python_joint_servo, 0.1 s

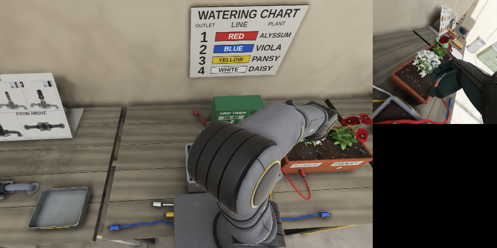R joints -82 27 -129 137 13 28 37, 306 -242 1055, 19 8 -98, 6 -100 -7, 25, tips 13 21 104, 20 58 105, 5 58 105. Torso joints 595. Base. Head -3 53. Camera 13 155 1558, 60 -3 -80, -5 -100 0
arm.servo_j([-1.439, 0.470, -2.252, 2.399, 0.221, 0.494, 0.649])
arm.gripper.move(0.025)
arm.move_thumb(0.013, 0.021, 0.104)
arm.move_index(0.020, 0.058, 0.105)
arm.move_middle(0.005, 0.058, 0.105)
torso.move(0.595)
base.move(0.000, 0.000, 0.000)
head.move(-0.050, 0.932)

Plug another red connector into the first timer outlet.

arm.servo_j([-1.491, 0.552, -2.100, 2.330, 0.262, 0.582, 0.749])
arm.move_thumb(0.013, 0.020, 0.105)
arm.move_index(0.020, 0.057, 0.105)
arm.move_middle(0.005, 0.059, 0.105)
